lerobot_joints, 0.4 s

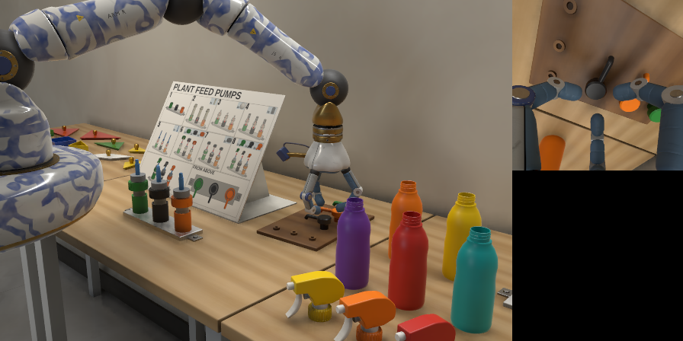R joints 13 67 -28 68 33 53 -48, 578 -272 48, 1 1 -100, 100 2 1, 41, tips 0 -29 133, 25 14 133, -25 14 133. Torso joints 585. Base. Camera -273 -954 435, 67 70 -27, 72 -69 -1
{"j1.pos": 13.0, "j2.pos": 66.5, "j3.pos": -27.8, "j4.pos": 67.9, "j5.pos": 33.2, "j6.pos": 53.1, "j7.pos": -47.6, "grip.pos": 29, "thumb_x.pos": 0.0, "thumb_y.pos": -28.6, "thumb_z.pos": 132.6, "index_x.pos": 24.5, "index_y.pos": 14.3, "index_z.pos": 132.8, "middle_x.pos": -24.8, "middle_y.pos": 13.9, "middle_z.pos": 132.8, "t1.pos": 584.9, "forward.pos": 0.0, "left.pos": 0.0, "turn_left.pos": 0.0}

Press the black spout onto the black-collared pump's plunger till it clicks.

{"j1.pos": 13.1, "j2.pos": 66.9, "j3.pos": -27.7, "j4.pos": 67.7, "j5.pos": 33.2, "j6.pos": 52.8, "j7.pos": -47.6, "grip.pos": 29, "thumb_x.pos": 0.0, "thumb_y.pos": -28.7, "thumb_z.pos": 132.9, "index_x.pos": 24.8, "index_y.pos": 14.7, "index_z.pos": 132.9, "middle_x.pos": -25.3, "middle_y.pos": 14.0, "middle_z.pos": 132.9, "t1.pos": 584.8, "forward.pos": 0.2, "left.pos": 0.0, "turn_left.pos": 0.0}
